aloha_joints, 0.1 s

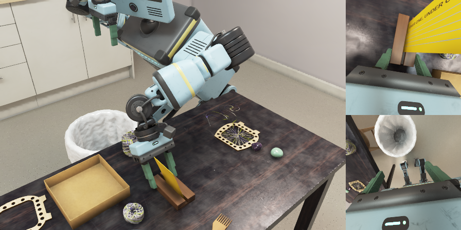R joints 166 -3 -69 72 -61 115 -92, 428 62 258, 0 0 -100, 0 -100 0, 110. L joints 13 132 13 98 95 -76 116, 541 543 20, 0 50 -87, 100 -1 0, 59. Torso joints 141. Camera 891 1022 644, -51 -64 -57, -78 62 0
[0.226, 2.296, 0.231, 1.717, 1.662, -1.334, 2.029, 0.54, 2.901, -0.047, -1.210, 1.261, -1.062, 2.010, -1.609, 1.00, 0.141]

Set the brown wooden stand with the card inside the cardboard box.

[0.243, 2.299, 0.234, 1.713, 1.671, -1.349, 2.012, 0.46, 2.901, -0.046, -1.209, 1.263, -1.062, 2.010, -1.608, 1.00, 0.141]
